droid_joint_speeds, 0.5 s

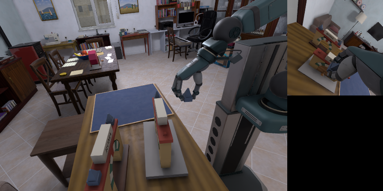R joints 91 -11 125 29 8, 75 -426 303, 8 -1 -100, -13 -99 0, 25, tips 16 25 125, 21 65 126, 4 65 125. Torso joints 636. Base. Camera 483 -612 589, -85 6 -53, 13 99 -9

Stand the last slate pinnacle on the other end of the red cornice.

[0.00, 0.00, 0.00, 0.00, 0.00, 0.89, 0.000, 0.000, 0.000, 0.000, 0.000, 0.000, 0.000, 0.000, 0.000, 0.000, 0.108, 0.002, 0.097]
